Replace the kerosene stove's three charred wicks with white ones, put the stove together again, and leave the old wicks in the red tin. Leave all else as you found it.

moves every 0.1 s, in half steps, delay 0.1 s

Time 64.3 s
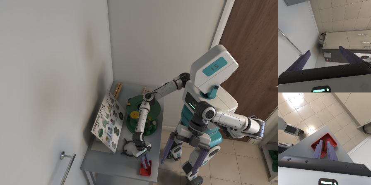C546 R527841392526591467422500438020e529766486 L548701330469583453595524480128e635681368

R500470502
R497444504
R497422506
R494404515502500502500
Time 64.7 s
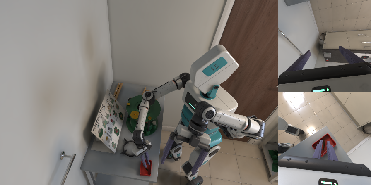C546 R527834392526591467422500438020e528763487 L548701330469583453595524480128e635681368

R490400527504502503500e478442523
R484402540506502503500e479438531
R480410554508502503500
R473422569507504505500
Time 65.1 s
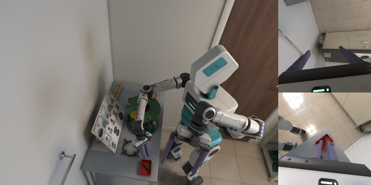C546 R525813398524592468421499439020e523752493 L548701330469583453595524480128e635681368

R469436582509504505500
R466450592511504506500
R463462596511504506500
R461476599509502505500e495476576
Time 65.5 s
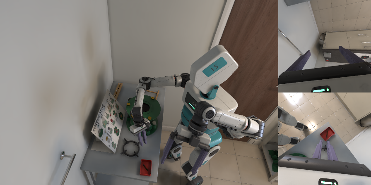C546 R518798415518595474419499441020e520743506 L548701330469583453595524480128e635681368

R460486603509502505500
R460494605510502503500
R460498603510504503500
R462500604509504505500
